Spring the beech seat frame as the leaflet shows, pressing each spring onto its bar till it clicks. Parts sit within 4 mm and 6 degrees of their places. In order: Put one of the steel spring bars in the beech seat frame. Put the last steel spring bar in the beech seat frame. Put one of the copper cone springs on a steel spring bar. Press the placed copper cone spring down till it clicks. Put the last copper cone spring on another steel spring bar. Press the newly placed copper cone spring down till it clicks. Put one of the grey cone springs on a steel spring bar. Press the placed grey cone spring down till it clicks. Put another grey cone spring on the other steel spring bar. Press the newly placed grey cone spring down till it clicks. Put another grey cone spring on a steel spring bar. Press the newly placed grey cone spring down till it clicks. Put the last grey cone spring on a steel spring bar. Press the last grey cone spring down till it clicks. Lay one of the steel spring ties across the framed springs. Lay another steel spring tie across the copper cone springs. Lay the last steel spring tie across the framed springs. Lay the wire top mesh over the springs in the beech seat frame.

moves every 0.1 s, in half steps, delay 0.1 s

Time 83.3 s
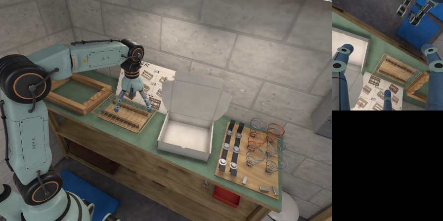C542 R475644423500600501409499542142t500418647i571541647m429541647e417574358

hold
R500494500
R500480500e500482500
R500464500e500464500
R502452502e500454500
R502446502e500454500
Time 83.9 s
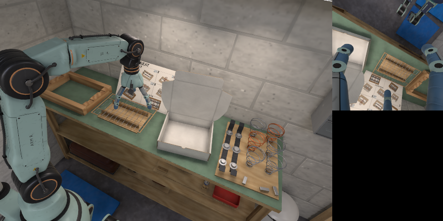C542 R475638423500600501409499542142t500418647i571541647m429541647e417571358

R500450502e500454500
R500456500e500454498
R500468500e500454500
R500484498e500460500
hold
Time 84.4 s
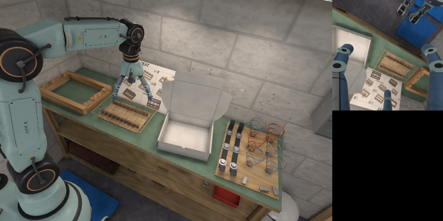C542 R475626423500600501409499542142t500418647i571541647m429541647e417556358

hold
R498500498
hold
Rt500501500i499500500m501500500
R509508497t500512500i490494500m510494500
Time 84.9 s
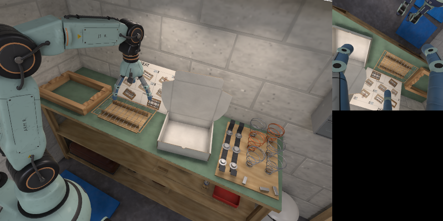C542 R475626423500600501409499542142t500418647i571541647m429541647e417556358

R518520489
R533540481t500511500i491495500m509495500
R549558473t500507499i491495499m509495499
R560570467t500506500i491495500m509495500
R564576464500498500500t500505500i491495500m509495500
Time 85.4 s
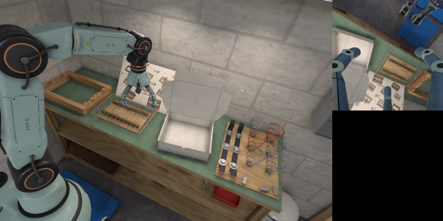C542 R485639417499600501409499542114t500434647i555532647m445532647e422557361

R562578463t500506500i490494500m510494500
R562578463t500507500i490494500m510494500
R564578464t500508500i490494500m510494500
R564578464t500508500i490494500m510494500
R564576464498498498500t500508500i490494500m510494500
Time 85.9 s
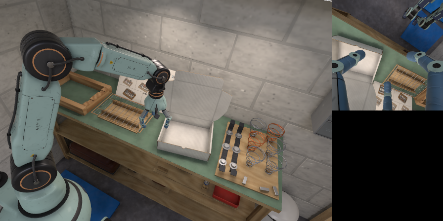C542 R503660407499600501409499541086t500444647i542524647m458524647e436562366

R564578464t500508500i490494500m510494500
R564578464t500508500i489494500m511494500
R564576464t500511500i489494500m511494500
R566576464t500512500i495497500m505497500
R564578466t500512500i495497500m505497500
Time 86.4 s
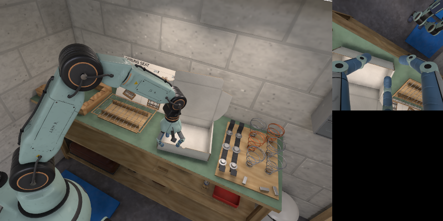C542 R521681397499600500408499540054t500459647i527516647m473516647e454572370

R562576467t500512500
R560572467500498498500t500502499i495497498m505497498
R549558471t500505498i491495497m509495497
R533540481t500502499i498499499m502499499
R518522491t500507499i496497499m504498499
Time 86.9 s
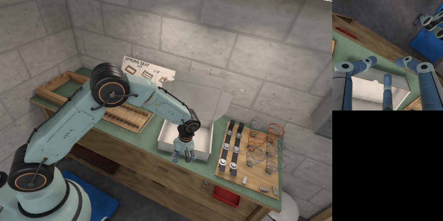C542 R535698390499600500408499540038t500468646i521512645m479512645e467583370

Rt500508499i494496498m506497498
Rt500498501i502501501m498501501
Rt500498501i505503502m495503502
hold
Ri504503501 B502498500
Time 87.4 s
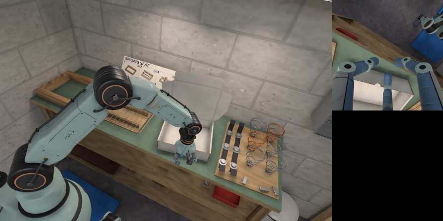C542 R536699389500600500408500540037t500471646i522512646m478513646e469585370

B507494500
B514488500
B521481500
B526476500
B531472499
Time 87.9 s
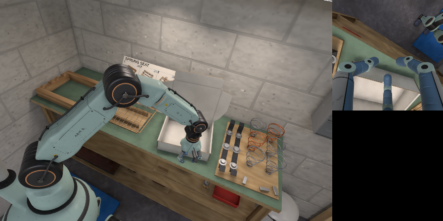C542 R544699393500600500408500540041t500471646i524514646m476514647e476585373

R502500500 B535469499
B538466499
B539465500
B539465500
B537467500
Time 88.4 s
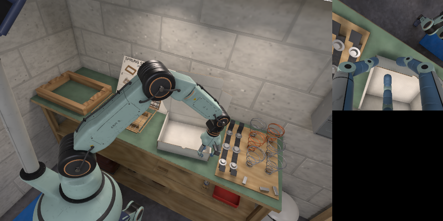C542 R572700404500600500408500540041t500471646i524514646m476514647e505585385

B535469499
B532472499
B527476500
B520481500
B514487500
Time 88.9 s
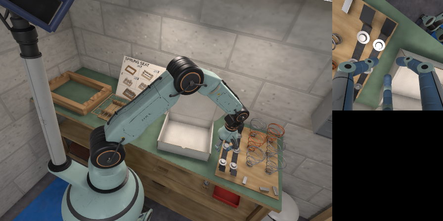C542 R591700412500600500408500540041t500471646i524514646m476514647e522585392

R496498497 B508493500
hold
hold
hold
hold
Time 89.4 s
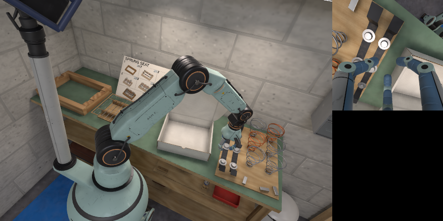C542 R594699414500600500408500540041t500471646i524514646m476514647e528585394

hold
R508506511
R515512523
R526520539
R536526552
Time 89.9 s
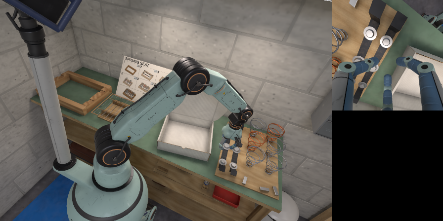C542 R597701417500600500408500540041t500471646i524514646m476514647e529587395

R543530561500498500500
R544532566
R541532559
R537530550
R524528530
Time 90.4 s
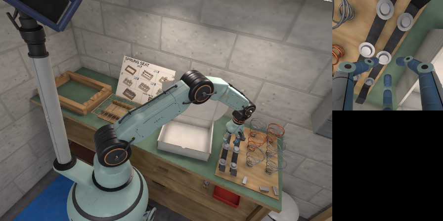C542 R608709433499600500408499539041t500471646i524514646m476514647e537603403

R508524513
R501514504
hold
hold
hold
R500518500498500500500
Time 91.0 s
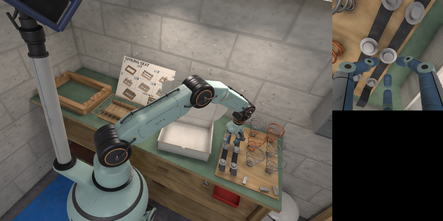C542 R610713436500600500408500539041t500471646i524514646m476514647e540610405

R498534500
R498542500
R500540500500498500500
R500538500
R500530500
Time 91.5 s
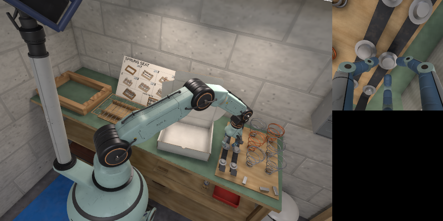C542 R609722436500600499408500538041t500471646i524514646m476514647e541615407

R500516498
hold
hold
R500502500m499500500
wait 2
R500502500t500504500i496498500m503498500
hold
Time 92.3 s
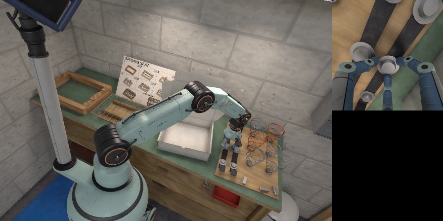C542 R609726436500600499408500538041t500471646i524514646m476514646e542617407

Ri496498500
Rt500504500i500499500m504498500
Rt500504501i500500499m504498500
hold
Rm505497500
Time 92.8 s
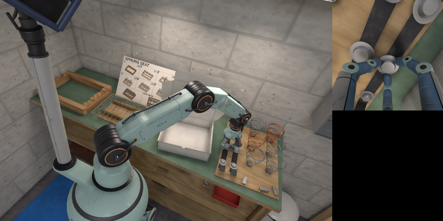C542 R609725436500600500408500538035t500477646i523513647m477513647e542617407

Rt500499500m502498500
Rt500507497i492496497m508495496
Rt500513494i485491494m516490492
Rt500518492i479488490m522487488
hold
R500502498
R500488498
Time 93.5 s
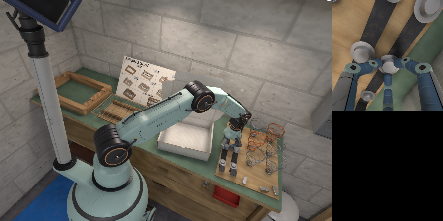C542 R609725436500600500408500538030t500479647i519511645m479514647e542617407

R500470500
R500442502
R496422499500502500500
R487408492500506500500
R471406481500510500500
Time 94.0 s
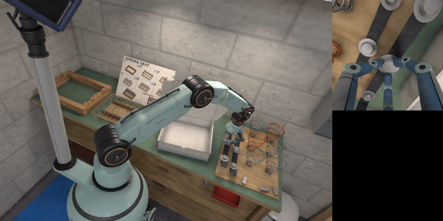C542 R609712436500600500408500539030t500479647i520511645m479513647e540610406

R442434467500518500500
R418466455500526500500
R407484449500530502500
R405490449500532502500
R400494454498534502500
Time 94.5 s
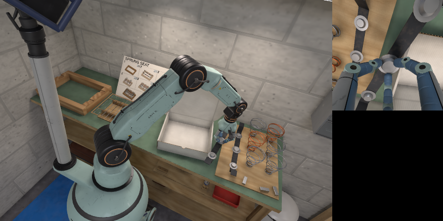C542 R587700424500600500421500561030t500479647i520511645m479513647e524584399

R396494463498534502500
R394494481500532500500
R395496498500530500500
R395496514500528502500
R394496528500528502500
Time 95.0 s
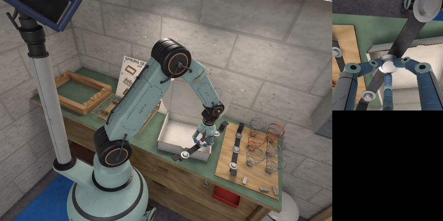C542 R562700419501600500440501580030t500479647i520511645m479513647e511572397

R398496541500526502500
R403498550500524502500
R406498554500524502500
R406498554500522502500
R406498556500522500500
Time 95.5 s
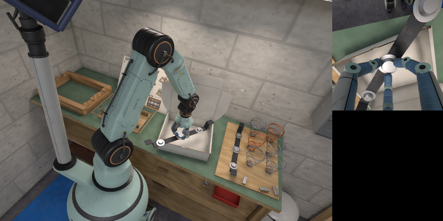C542 R532699432500600499463501593030t500479647i520511645m479513647e494565400

R406498556502522500500
R406498556502522502500
R406498556502524502500
R406498556502524500500
R406498556502522500500
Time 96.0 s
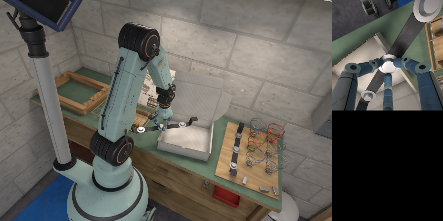C542 R509699445500600499482501598030t500479647i520511645m479513647e486564404

R406498556500522502500
R406498558500522502500
R406500558502522502500
R406500556502524502500
R406498556502524500500
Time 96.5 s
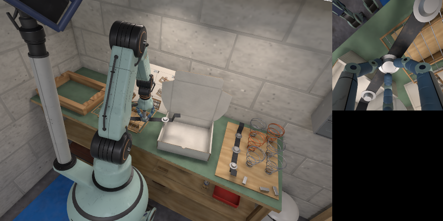C542 R480700461500600499506501600030t500479647i520511645m479514647e474566411

R404498558502522500500
R404498558502522502500
R404498558502522502500
R406498558500522500500
R406500556500522500500
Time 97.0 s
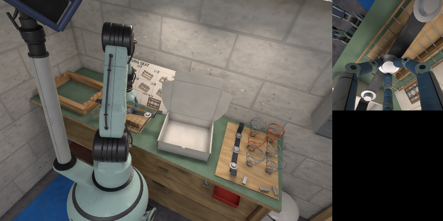C542 R457699474500600499525501597030t500479647i520511645m479514647e466570418

R408500554502522502500
R415498549502520502500
R438498537502516500500
R459498526502510500500
R480498513
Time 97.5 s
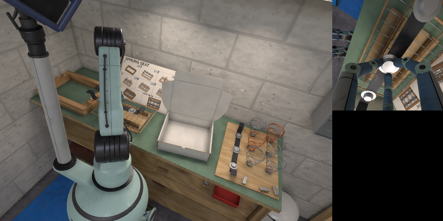C542 R435700486500600499543500590030t500479647i520511645m479514647e455577427

hold
hold
hold
B500501500
B500504500
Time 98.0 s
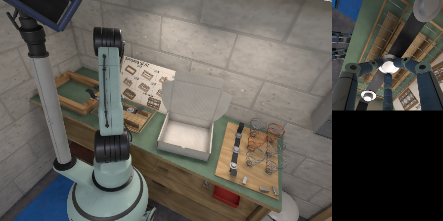C542 R434700487500600500543500590030t500479647i520511645m479514647e454577427

B500508500
R498498502 B499512500
B499516500
B500520500
B500523500
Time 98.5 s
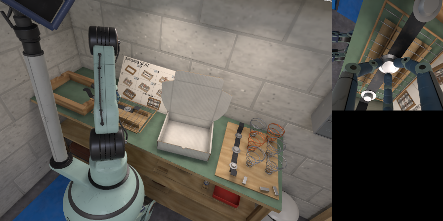C542 R429700489500600500543500590030t500479647i520511645m479514647e450577429

B500526501
B500528501
B500531500
B500534500
B500535500
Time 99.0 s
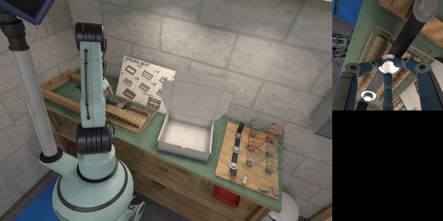C542 R413700496500600500543500590030t500479647i520511645m479514647e433577437

B500537501
B500537501
B500538500
B499538500
B499538500
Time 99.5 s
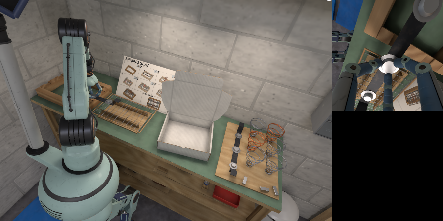C542 R396700504500600500543500590030t500479647i520511645m479514647e418577444

B500537501
B500536501
B500534500
B500532500
B500529500
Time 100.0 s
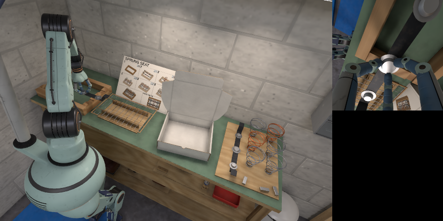C542 R378700512500600500543500590030t500479647i520511645m479514647e400577452

B500527500
B500524500
B500520501
B500516500
B500512500
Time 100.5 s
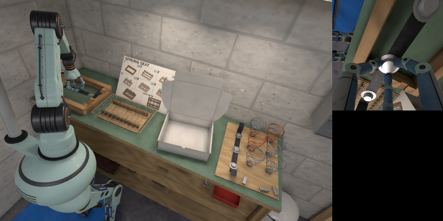C542 R365700518500600500542500591030t500479647i520511645m479514647e387577458

B500508500
B500504500
hold
hold
R498500516
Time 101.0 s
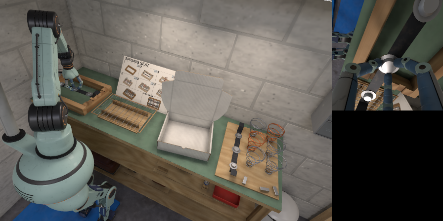C542 R363700519500600500542500591030t500479647i520511645m479514647e383577459

R494506538
R490512563
R489516583
R487520595
R484520599502502500500
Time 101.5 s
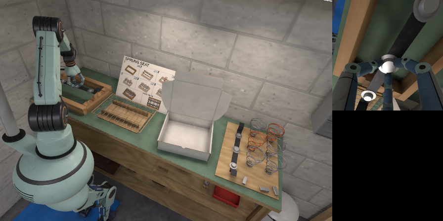C542 R361703534500600499542501591030t500478647i520511645m479513647e382585467

R485520597
R489518585
R491522555
R496524528
R498514510
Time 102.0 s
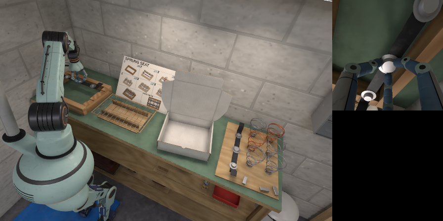C542 R357710555500600499543501590030t500479647i520511645m479514647e378608481

hold
hold
hold
R494512497502502502500
R493528495
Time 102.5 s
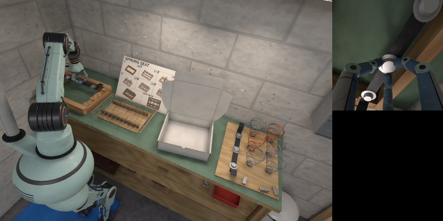C542 R357711556500600500543500590030t500479647i520511645m479514647e378608481

R495540495500502502500
R498542500
R500538500
R500530500
R500520500
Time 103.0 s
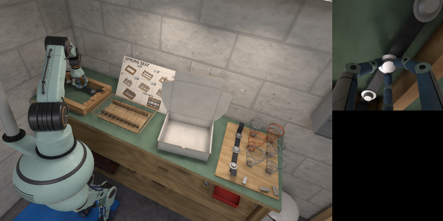C542 R356722555498600500545501590030t500479647i520511645m479514647e377613483

R500516498i488493494m514491493
R500512500t500505498i494497498m506496498
R500508500t500505499
hold
Rt500507498i493496497m507495496
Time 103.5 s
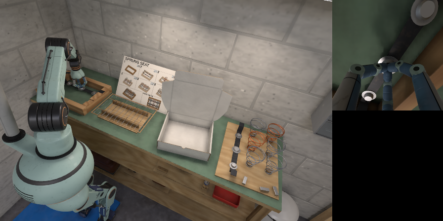C542 R356723555498600500545500590000t500493641i507504640m494503640e377615484

R500502502t500508498i492496497m508495496
hold
Rt500508497i492495496m509494496
Rt500508496i491495495m509494495
Rm510494494
Rt500507496i492495495m508495494
Rt500501500i500499500m501500500
Rt500496504i505502505m495503505
Rm495503505
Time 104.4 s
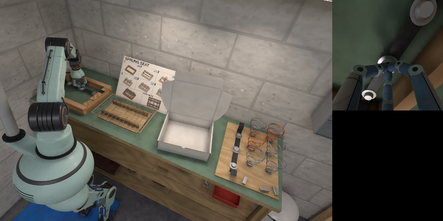C542 R356723555498600500545501590000t500494643i507504642m494504642e377615484

Rt500497503
Rt500499502i500500502m499500502
R500494498t500500502i499500502
R500476498t500494502i505503502m493503502
R507454493t500478501i516509501m483509501
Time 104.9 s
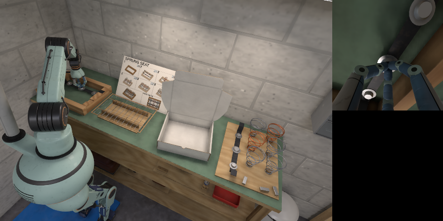C542 R356722555498600500545500590003t500492646i509505646m492506646e377614484

R521442481500502500500i516509500
R544454462500506500500t500485500i512507500m488506500
R566474442498508500500
R575486433498508500500
R578488429500508500500
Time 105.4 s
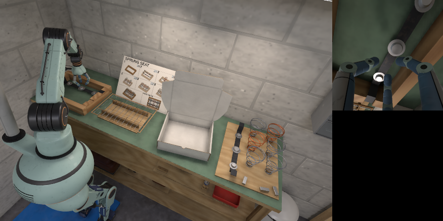C542 R365711547498600501548500588040t500472647i524514647m476514647e383599477

R578488429498510500500
R578488431498510500500
R578488431498508500500
R578488431498508498500
R578488431498510498500
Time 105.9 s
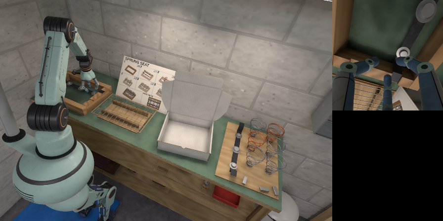C542 R386708529498600501555500584041t500472647i525514647m475514647e394584467

R578488431498508500500
R578488431498508500500
R578488431498510500500
R580488432498510498500
R579490434498508498500
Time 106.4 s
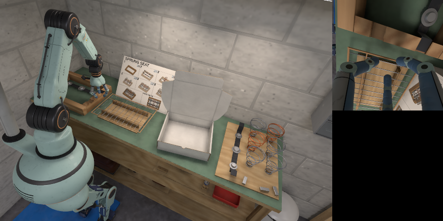C542 R408705510498600501562501579041t500472647i525514647m475514647e404574455

R581492438500508500500
R583492438498510500500
R582492440498508498500
R586492443498508498500
R588494445498510498500
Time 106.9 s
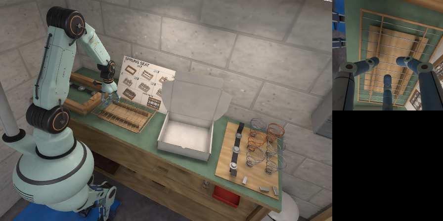C542 R431702493499600501568500573041t500472647i525514647m475514647e413569445

R589496447498510498500
R591498448498508500500
R593498450498508500500
R594498454500510498500
R592500456498510498500
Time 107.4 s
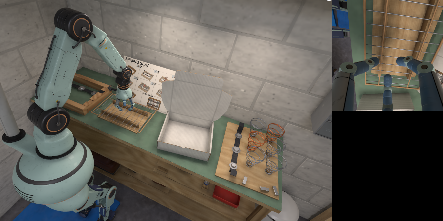C542 R458701477499600501575501567041t500472647i525514647m475514647e425569438

R594500456498508498500
R594500456498508498500
R596500456498510498500
R596502458498510498500
R594500458500508500500
